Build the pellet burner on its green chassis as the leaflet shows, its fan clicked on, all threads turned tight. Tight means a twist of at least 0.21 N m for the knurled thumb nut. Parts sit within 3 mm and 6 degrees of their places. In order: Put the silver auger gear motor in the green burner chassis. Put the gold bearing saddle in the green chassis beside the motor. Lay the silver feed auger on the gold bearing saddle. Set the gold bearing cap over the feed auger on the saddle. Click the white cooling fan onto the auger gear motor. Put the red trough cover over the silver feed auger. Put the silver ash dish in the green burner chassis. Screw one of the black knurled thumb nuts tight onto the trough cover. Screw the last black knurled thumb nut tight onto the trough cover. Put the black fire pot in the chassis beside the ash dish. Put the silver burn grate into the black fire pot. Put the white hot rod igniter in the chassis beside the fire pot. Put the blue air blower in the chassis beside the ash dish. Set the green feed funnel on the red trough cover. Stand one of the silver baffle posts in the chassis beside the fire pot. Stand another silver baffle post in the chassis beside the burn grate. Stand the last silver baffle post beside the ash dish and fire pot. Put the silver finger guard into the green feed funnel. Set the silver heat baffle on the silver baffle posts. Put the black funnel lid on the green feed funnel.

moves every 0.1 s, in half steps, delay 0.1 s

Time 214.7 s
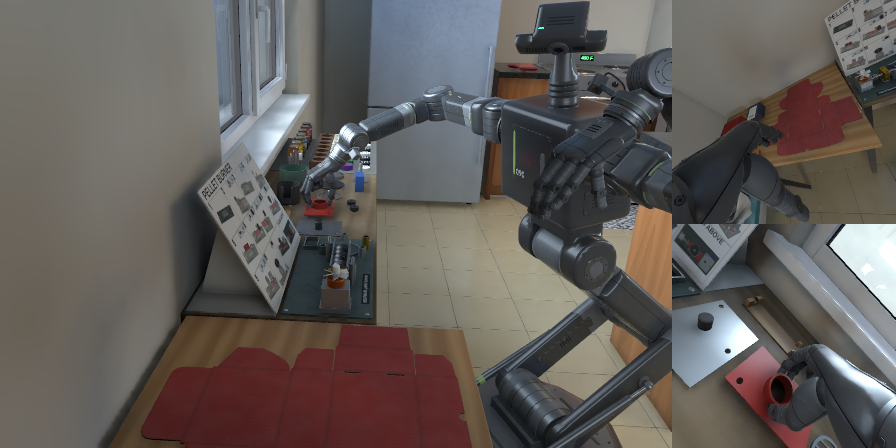C520 R493641686500600500402500479040t515519624i524574625m506574625r490540558l479540553e584571723 L596567471500600500595500530096t515512623i521394624m504394625r487393622l472396602e675571463

R509404450r500501499l500501499
R511412431
R514432409
R514446397r499501499l500500499
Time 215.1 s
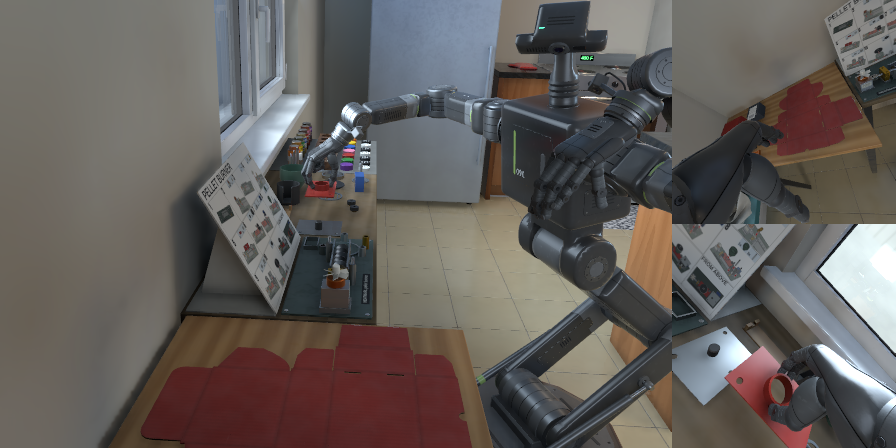C520 R494624678500600500402500479040t515519624i524574625m506573625r490542557l478542552e585570724 L597566471500600500595500530096t515512623i521394624m504394625r487393622l472396602e675571463

R515466390e450490476 Le498500499
R516476385e440484472
R516488385 Le500502500
R518494386
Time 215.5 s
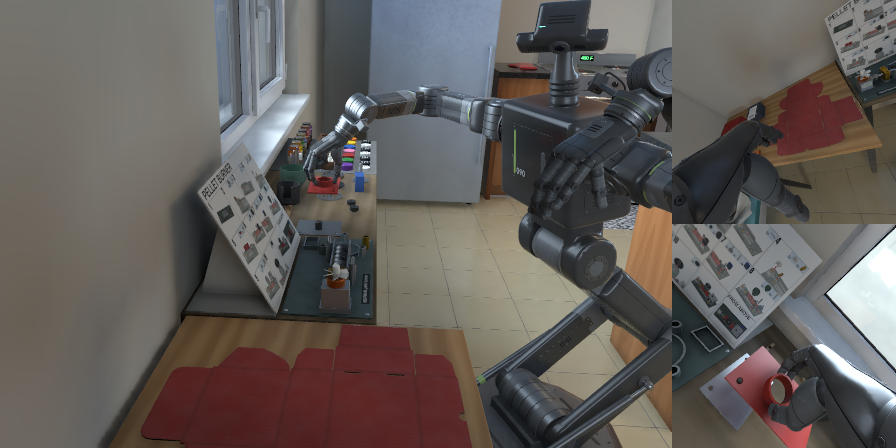C520 R497616654500600500402500479040t515519624i524574625m506573625r490542556l478542551e572567717 L597567471500600500595500530096t515512623i521394624m504394625r487393622l472396602e675571463

R518496386
R518500386
R518498386
R518498386
